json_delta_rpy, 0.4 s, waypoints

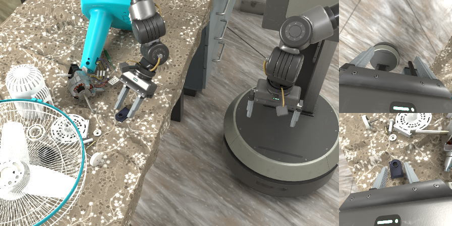R 523 -529 21, 64 -30 -71, -42 -91 0, 46. L 521 -83 144, 0 0 -100, 0 -100 0, 110. Camera 1344 -108 1160, -59 -19 -79, -29 96 -2

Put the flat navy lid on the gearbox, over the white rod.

{"right": {"position": {"x": -2.1, "y": -0.8, "z": 4.0}, "rotation": {"roll": -5.6, "pitch": -11.8, "yaw": 0.6}}, "left": {"position": {"x": 0.2, "y": 0.1, "z": -1.1}}}
